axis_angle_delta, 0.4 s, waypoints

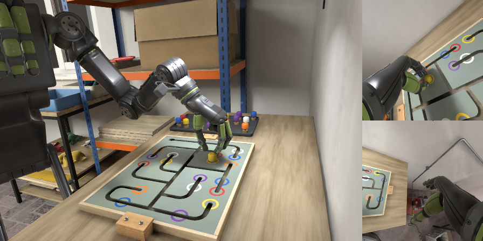R 511 10 311, 0 0 -100, 100 0 0, 96, tips 15 -12 123, 21 106 124, 4 106 125, -13 107 122, -28 104 102. L 514 384 55, -1 0 -100, -89 -45 0, 18, tips 14 -30 124, 24 -62 125, 5 -64 125, -10 -43 56, -22 -42 51. Base. Camera 945 -40 329, -75 58 -31, 63 77 -8

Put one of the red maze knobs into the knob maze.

right position: -0.1 0.0 0.0
left position: -11.6 8.4 1.3; rotation: -0.72 0.57 -0.39 0.1; gripper: 3.9; thumb: 0.1 1.0 0.0; index: 0.0 -1.2 0.0; middle: 0.1 -1.0 0.0; ring: 0.0 0.3 0.9; little: 0.0 0.2 0.6
base: 0.0 0.0 0.0
